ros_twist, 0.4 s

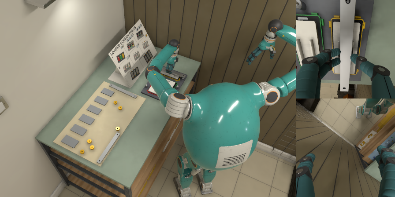R 267 -350 1153, 0 0 -100, 0 100 0, 126, tips 0 -75 146, 12 74 147, -12 74 147. L 570 89 861, -1 2 -100, 74 -67 -2, 20, tips 0 19 146, 12 -18 147, -12 -18 147. Base. Camera -711 571 2262, 60 -15 -79, -23 -97 0

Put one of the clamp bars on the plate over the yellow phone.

right_twist: {linear: {x: 0.000, y: 0.000, z: 0.000}, angular: {x: 0.00, y: 0.00, z: 0.00}}
right_gripper: {position: 0.126}
right_thumb: {thumb_x: 0.000, thumb_y: 0.000, thumb_z: 0.000}
right_index: {index_x: 0.000, index_y: 0.000, index_z: 0.000}
right_middle: {middle_x: 0.000, middle_y: 0.000, middle_z: 0.000}
left_twist: {linear: {x: 0.000, y: 0.000, z: -0.006}, angular: {x: 0.00, y: 0.00, z: 0.00}}
left_gripper: {position: 0.005}
left_thumb: {thumb_x: 0.000, thumb_y: 0.009, thumb_z: 0.003}
left_index: {index_x: 0.000, index_y: -0.007, index_z: 0.001}
left_middle: {middle_x: 0.000, middle_y: -0.005, middle_z: 0.001}
cmd_vel: {linear: {x: 0.000, y: 0.000}, angular: {z: 0.000}}
